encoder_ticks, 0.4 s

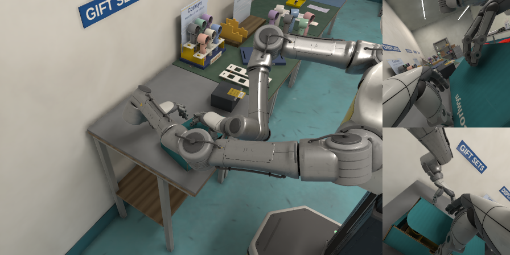R joints 96 8 -102 108 45 -104 140, 558 142 120, 32 -9 -94, 91 -25 33, 97, tips 10 -5 134, 25 109 136, 6 108 135, -11 109 131. L joints 67 31 -51 46 125 -85 -75, 702 104 69, -25 -32 -91, 9 93 -36, 61, tips 12 -11 134, 25 -88 135, 7 -89 135, -12 -89 131. Torso joints 695. Base. Camera 151 820 963, 39 -58 -71, -82 -57 0
3136,2140,889,3277,2564,861,3646,97,10,-5,134,25,109,136,6,108,135,-11,109,131,2810,2397,1470,2567,3476,1083,1200,61,12,-11,134,25,-88,135,7,-89,135,-12,-89,131,695,0,0,2048

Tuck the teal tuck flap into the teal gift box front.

3131,2197,1020,3303,2691,904,3570,87,10,4,136,24,108,136,6,108,135,-11,109,131,2805,2403,1468,2582,3477,1093,1211,58,12,-15,134,25,-89,135,7,-89,135,-12,-88,131,695,0,0,2048
